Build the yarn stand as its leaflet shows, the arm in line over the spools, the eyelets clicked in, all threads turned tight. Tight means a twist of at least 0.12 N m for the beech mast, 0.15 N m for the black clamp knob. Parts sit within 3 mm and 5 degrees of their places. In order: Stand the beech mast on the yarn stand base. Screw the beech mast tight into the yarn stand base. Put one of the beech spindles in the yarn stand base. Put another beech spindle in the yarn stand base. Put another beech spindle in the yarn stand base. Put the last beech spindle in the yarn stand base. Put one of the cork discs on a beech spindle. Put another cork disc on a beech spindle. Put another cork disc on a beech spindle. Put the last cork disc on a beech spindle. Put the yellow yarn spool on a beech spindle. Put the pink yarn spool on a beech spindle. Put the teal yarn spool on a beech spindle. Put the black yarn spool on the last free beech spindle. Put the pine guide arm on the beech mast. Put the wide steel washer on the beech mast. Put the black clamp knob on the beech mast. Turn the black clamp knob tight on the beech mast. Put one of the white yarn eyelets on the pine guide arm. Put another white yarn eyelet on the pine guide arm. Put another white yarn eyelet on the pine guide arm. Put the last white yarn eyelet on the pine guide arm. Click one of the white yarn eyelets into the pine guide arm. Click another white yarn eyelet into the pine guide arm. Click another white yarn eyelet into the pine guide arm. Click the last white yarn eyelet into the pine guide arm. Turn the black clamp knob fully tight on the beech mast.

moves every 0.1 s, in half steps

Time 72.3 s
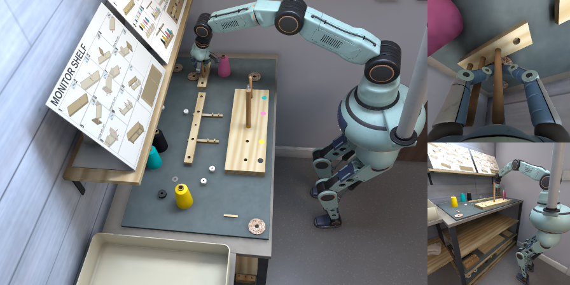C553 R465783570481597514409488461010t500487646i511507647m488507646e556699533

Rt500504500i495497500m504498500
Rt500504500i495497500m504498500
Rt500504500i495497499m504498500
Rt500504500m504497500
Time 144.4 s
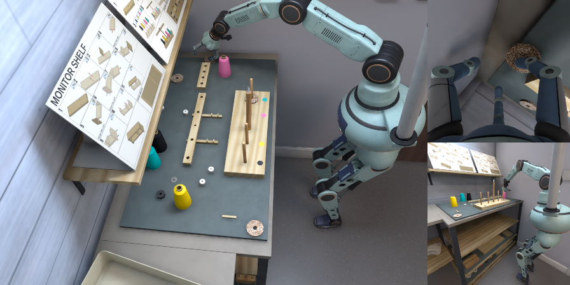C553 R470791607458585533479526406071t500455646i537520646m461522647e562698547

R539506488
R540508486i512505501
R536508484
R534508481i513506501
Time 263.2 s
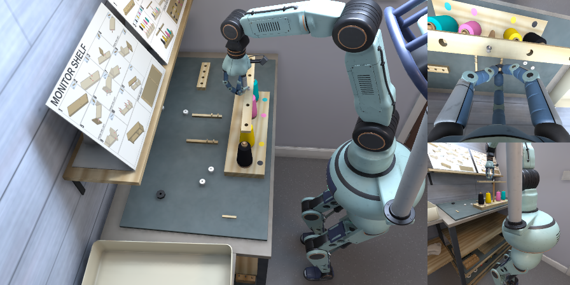C553 R505733480499600496452496413007t500490648i513508648m491505648e580648443

R551464527506498496500
R531482515505498498500
R512492508
hold
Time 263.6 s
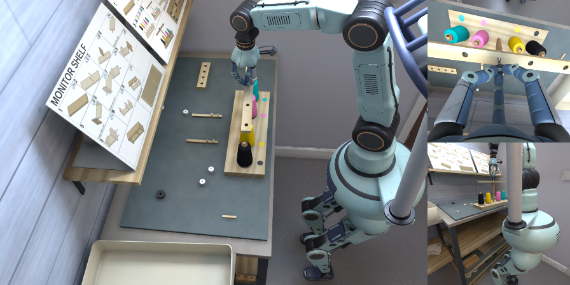C553 R513727484500600499453500412007t500490648i513508648m491505648e586645441

R500502500
hold
hold
R504508500
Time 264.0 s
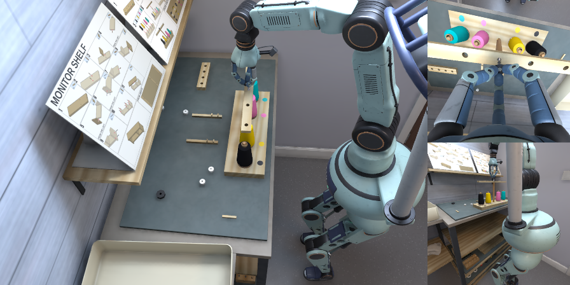C553 R513727484500600499453500412007t500490648i513508648m491505648e586646441

R506514501
R506514501
R506512501
hold
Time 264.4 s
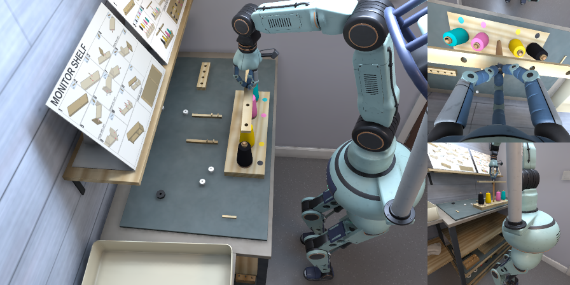C553 R515730485501600499453500412007t500490648i513508648m491505648e586645441

hold
R500504500
R500508500
R500510500
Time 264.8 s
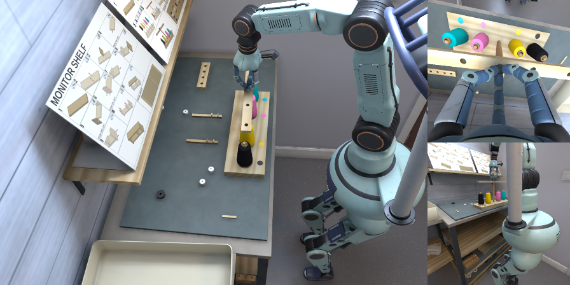C553 R515731485500600499453500412007t500490648i513508648m491505648e586645441

R500508500
R500506500
hold
hold
hold
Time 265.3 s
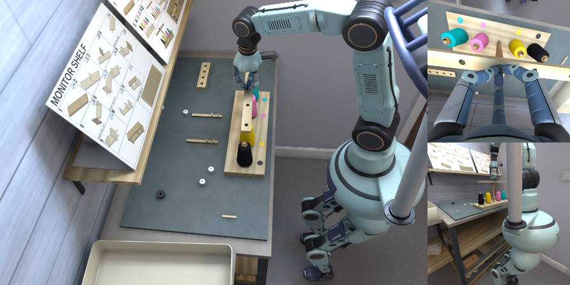C553 R515732485500600499453500412007t500490648i513508648m491505648e586646441

R500508500
R500514500
R500510500
hold
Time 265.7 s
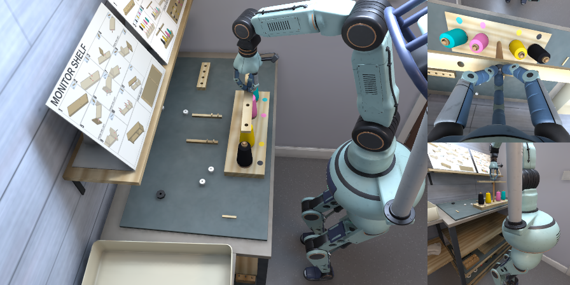C553 R515734485501600499453500412007t500490648i513508648m491505648e586646441

hold
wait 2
Rt500510494i488493493m513493492
R498498499t500502497i495497496m504498496
Rt500492498i502501498m494503498
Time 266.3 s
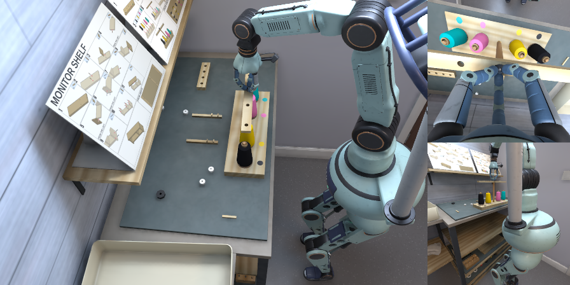C553 R515734485500600499453500412008t500490647i513508647m491505647e586646441

R500494500t500489499i505503499m491505499
R500478500t500488500i506503500m490506500
R498466499t500494501m493504501
R491472491499500502500i502501500m497502500
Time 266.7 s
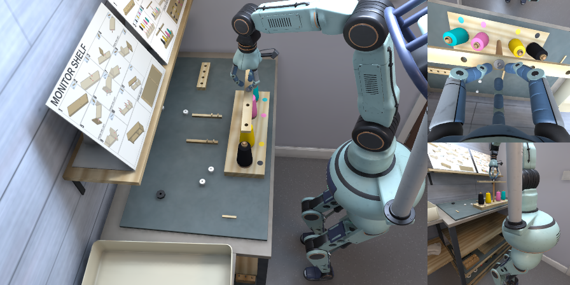C553 R514729484500600499453500412027t500478647i518510647m482510647e586645441

R476486480500502504500
R454508462501502507500t500501500
R435528446503504512500
R425542439504504515500
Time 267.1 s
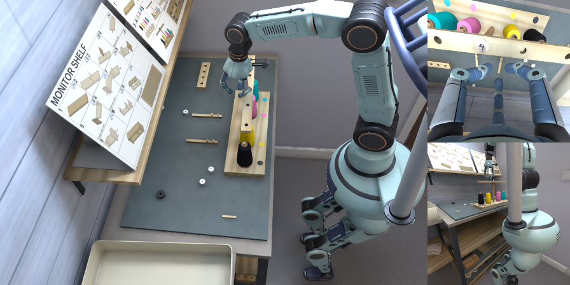C553 R503732475493600501451498413026t500479647i518511646m481511646e584646440

R425546439502504514500
R422550440501504516500
R419550441501504516500
R419550441501504516500
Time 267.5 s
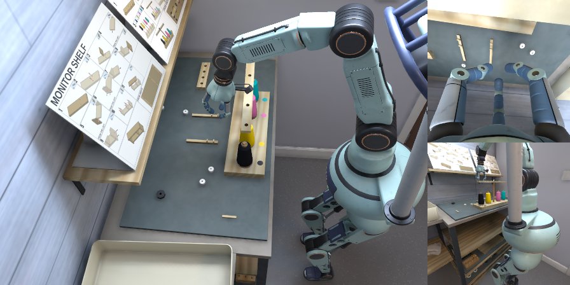C553 R488742463484599503449494414026t500479647i518511646m481511646e576649439

R419552441501504516500
R423552443502504514500
R421552442501504516500
R420552444501504516500
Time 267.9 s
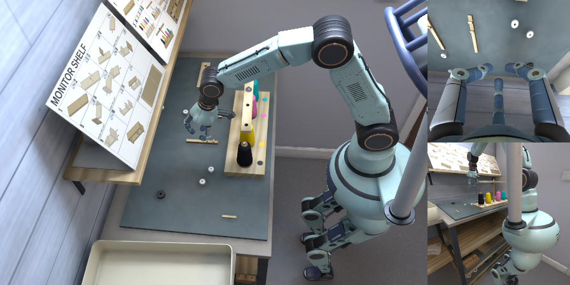C553 R468754449473596505447489416026t500479647i518511646m481511646e564654437

R421552447501504516500
R422554445501504516500
R420556444501504516500
R420554446499504515500
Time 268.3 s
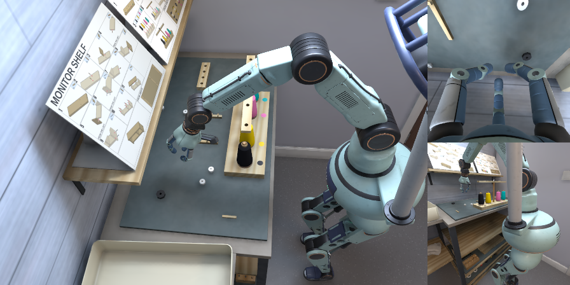C553 R451766437463593507445485418026t500479647i518511646m481511646e551663433

R420554446499504515500
R421556447499504515500
R424558446499504515500
R425560448499502515500
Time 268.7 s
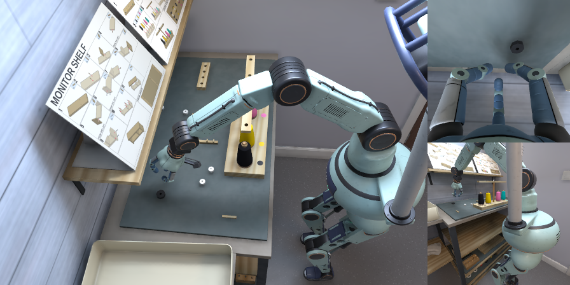C553 R433778424454589508445479419026t500479647i518511646m481511646e539677427

R429560450499502515500
R445554462498502513500
R465548476498502508500
R483526490
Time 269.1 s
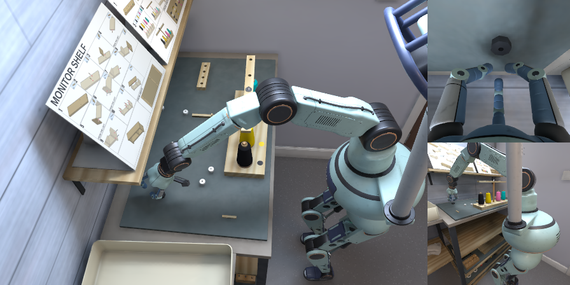C553 R423789417449585508445475420026t500479647i518511646m481511646e530690423

R495508497
R500500500499500502500
hold
hold
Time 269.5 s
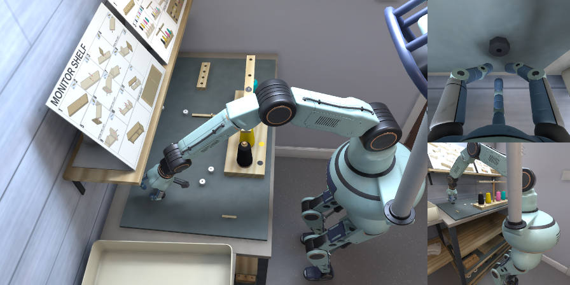C553 R423790417448585508445474420026t500479647i518511646m481511646e529691422

R499510502
R497520501
R497522501
R499518502
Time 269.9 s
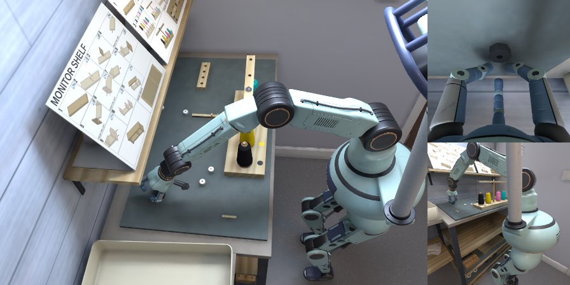C553 R422793417448585508445474420026t500479647i518511646m481511646e528693422

R500514500
R503512499
R511506496
R523502493
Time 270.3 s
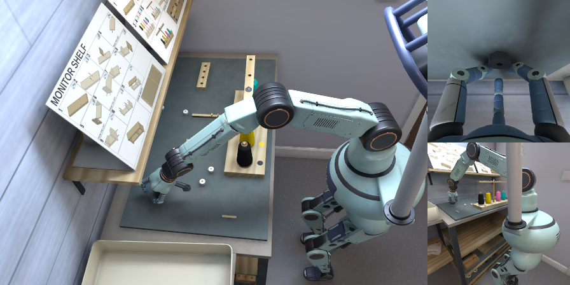C553 R424795416448585508445474420026t500479647i518511646m481511646e528694422

R531500486
R532498480
R536500475
R543500470
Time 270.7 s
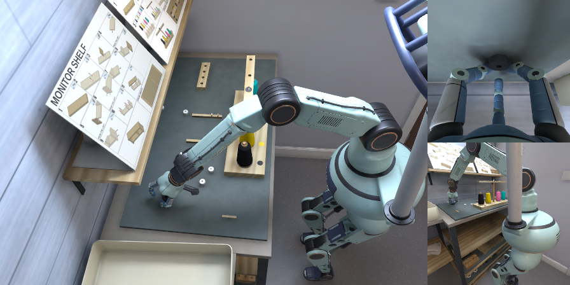C553 R432795412448585508446474420026t500479647i518511646m481511646e531688420

R546500469
R547500472
R544500477
R541502484
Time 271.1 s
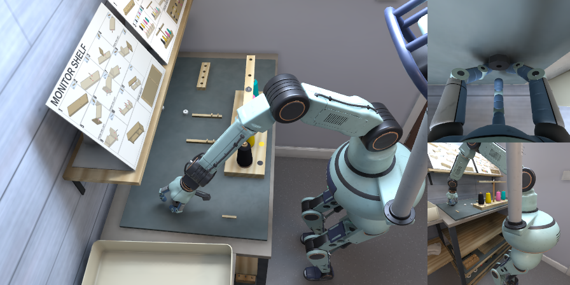C553 R442795406448585508446474420026t500479647i518511646m481511646e536682417

R536502489
R530502492
R517500497
R506500501
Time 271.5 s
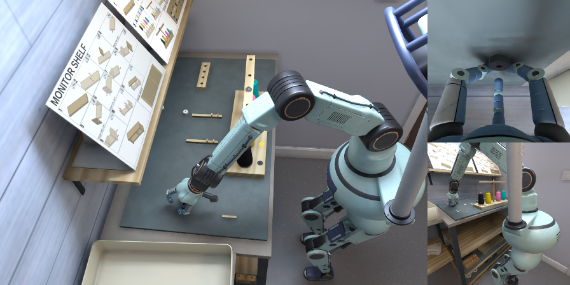C553 R447795405448585508445474420026t500479647i518511646m481511646e538679417

hold
hold
hold
R500490500t500494500i505503500m495503500
R500478500500502500500t500488500i510506500m490506500
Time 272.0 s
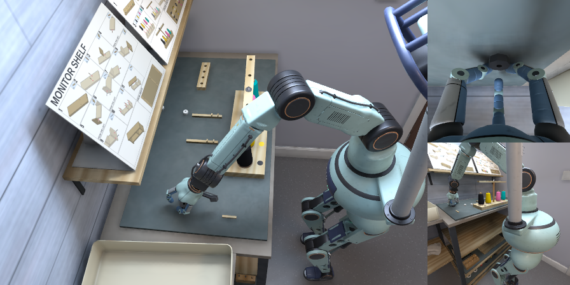C553 R447795405448585508445474420027t500479647i519511646m481511646e539678417

R504476502498506495500
R505482503496508489500
R506490501493512481500
R509492500492514474500
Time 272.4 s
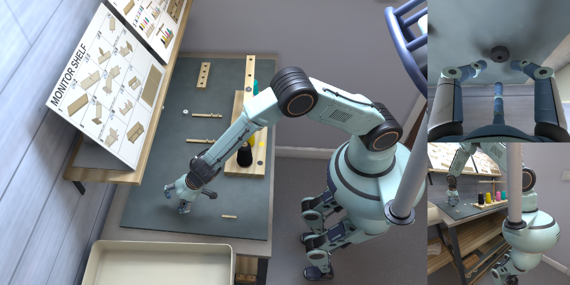C553 R448791406453588509440475424049t500467647i528516646m472516646e540677417

R510494498490514471500
R509496495490514471500
R509496495490512471500
R508496497491512469500
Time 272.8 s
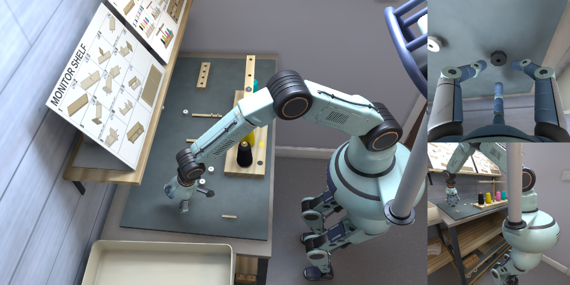C553 R451789405477597505427486433050t500467647i528517646m471516646e537681418

R505496498492512472500
R505498498493510472500
R505500498493508479500
R504500500495506487500
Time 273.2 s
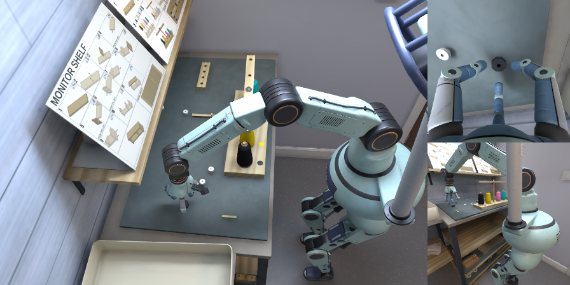C553 R453789404497600501420498440050t500467647i528517646m471516646e532688419

R503500499497502492500
R500500500499500497500
hold
hold
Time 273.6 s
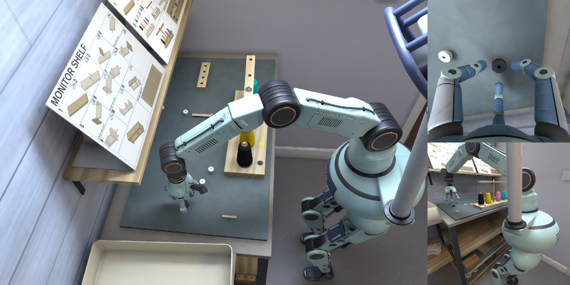C553 R454789404500600500420500440050t500467647i528517646m471516646e531689419

R499512502
R497524501
R497526501
R497524501
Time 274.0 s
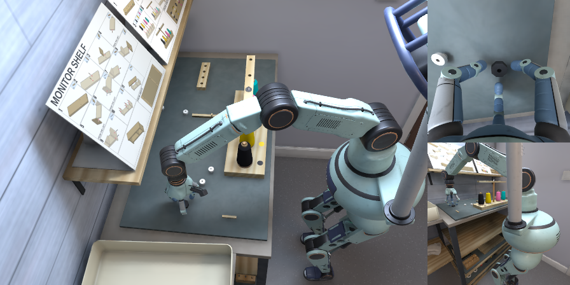C553 R453793404500600500420500440050t500467647i528517646m471516646e530691419

R500520500
R500516500
hold
R500502500
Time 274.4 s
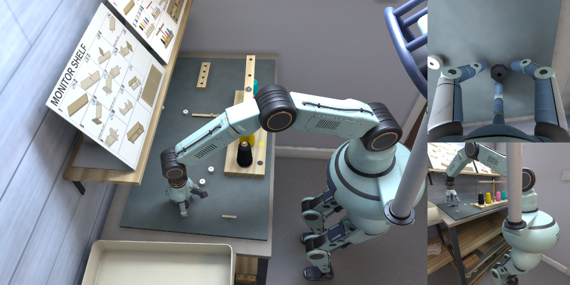C553 R453796404500600500420500440050t500467647i528517646m471516646e529693419

hold
hold
Rt500506500i495497500m505497500
Rt500512500i490494500m510494500
Rt500513500i490494500m510494500
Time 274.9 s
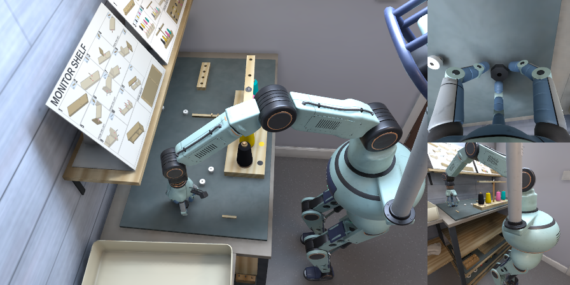C553 R453796404500600500420500440041t500472647i525514647m475514647e529693419

Rt500502499i498499499m502499499
Rt500507497i492495496m508495496
Rt500512494i485491492m515491492
R500498500t500517493i480488490m520488490
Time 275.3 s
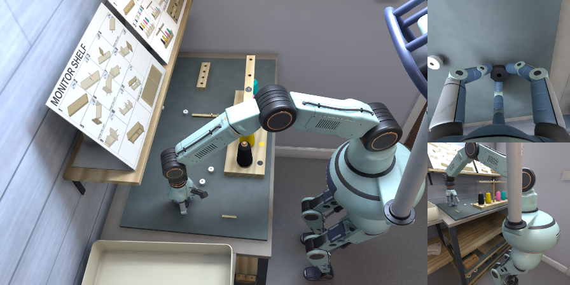C553 R453796404500600500420500440028t500479646i519511645m480511645e529693419

R500484500
R505468504m519490491
R516450521501496503500
R529434541500492504500
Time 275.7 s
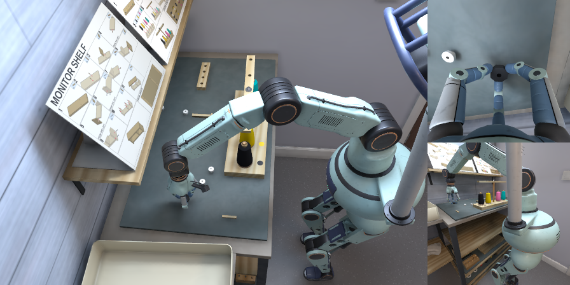C553 R455788407498600500421499439027t500479646i519511645m481511646e532687420

R540426555500490504500
R546430562499488502500
R548434565499488502500
R550436566501490503500
